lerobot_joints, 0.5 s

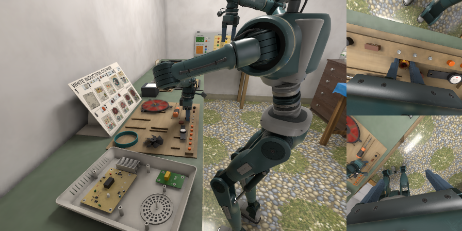R joints 133 51 -104 114 -58 98 -119, 361 -208 1185, 0 0 -100, 0 -100 0, 110. L joints 70 39 -102 107 -112 71 105, 381 142 799, -1 -1 -100, -52 85 0, 28. Torso joints 426. Base. Camera -131 849 1275, 58 -66 -47, -75 -66 -1
{"right_j1.pos": 133.3, "right_j2.pos": 51.5, "right_j3.pos": -104.0, "right_j4.pos": 113.9, "right_j5.pos": -57.6, "right_j6.pos": 98.1, "right_j7.pos": -118.5, "right_grip.pos": 100, "left_j1.pos": 69.7, "left_j2.pos": 39.2, "left_j3.pos": -102.1, "left_j4.pos": 107.0, "left_j5.pos": -112.3, "left_j6.pos": 71.2, "left_j7.pos": 104.6, "left_grip.pos": 26, "t1.pos": 425.5, "forward.pos": 0.0, "left.pos": 0.0, "turn_left.pos": 0.0}

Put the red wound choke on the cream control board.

{"right_j1.pos": 133.3, "right_j2.pos": 51.5, "right_j3.pos": -104.0, "right_j4.pos": 113.9, "right_j5.pos": -57.6, "right_j6.pos": 98.1, "right_j7.pos": -118.5, "right_grip.pos": 100, "left_j1.pos": 73.8, "left_j2.pos": 41.8, "left_j3.pos": -99.3, "left_j4.pos": 112.2, "left_j5.pos": -108.2, "left_j6.pos": 75.9, "left_j7.pos": 105.0, "left_grip.pos": 21, "t1.pos": 425.6, "forward.pos": 0.0, "left.pos": 0.0, "turn_left.pos": 0.0}
